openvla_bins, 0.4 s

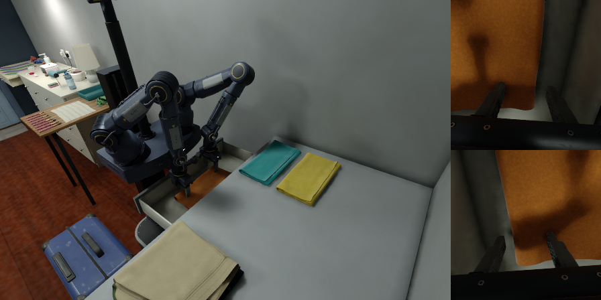R -205 199 1177, 0 78 63, 76 41 -51, 60. L -78 93 1310, 0 78 63, -77 -40 50, 60. Base. Camera 1600, -8 -81 -58

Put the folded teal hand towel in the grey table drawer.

130 97 100 115 139 115 139 134 98 97 114 139 114 138 128 128 128
